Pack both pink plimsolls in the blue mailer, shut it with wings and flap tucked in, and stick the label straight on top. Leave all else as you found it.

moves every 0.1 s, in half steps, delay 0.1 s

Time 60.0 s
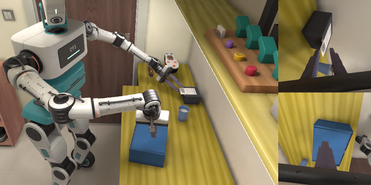C537 R528695432515595526402510518000e444632400 L582724566567529431542409502032e473666618

L498500504
hold
hold
hold
L496498498501500503468
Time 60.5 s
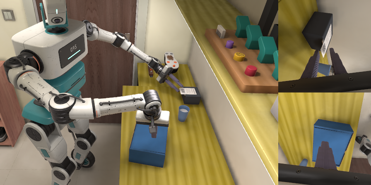C537 R528695432515595526402510518000e444632400 L583724566567529432541409502032e473666618

L496498500503494503500
L493496501506486507500
L490494498509482508500
L487492499513476510500
L486496498513474510500
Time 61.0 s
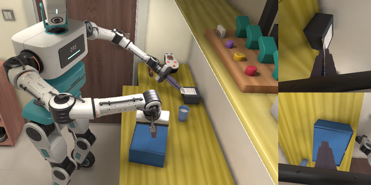C537 R528695432515595526402510518000e444632400 L582723566573536441546411502000e469661624

R499500502 L485498500513474506500
L491500496513476501500
L494502493513476495500
L498502495514474493500
L498502495512478492500
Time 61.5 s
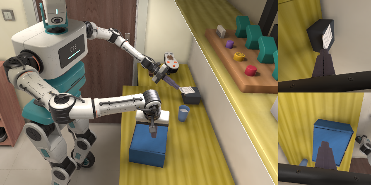C537 R528695432515595526402510518000e444632400 L579723565584543466546411502000e462669624

L498500495509484493500
L498502495503492497500
L501500498501496498500
L502500501
L500500500
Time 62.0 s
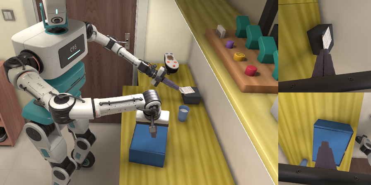C537 R528695432515595526402510518000e444632400 L579723565588541478542409502000e459675621

L500498500500500500540
hold
hold
hold
hold
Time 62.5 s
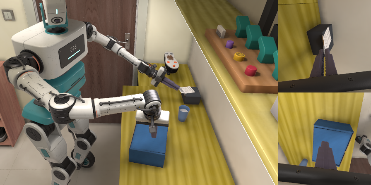C537 R528695432515595526402510518000e444632400 L579723565588541478542409502027e460675621

hold
hold
hold
L503502499498498499500
L503504497496494500500
L507506494494490499500
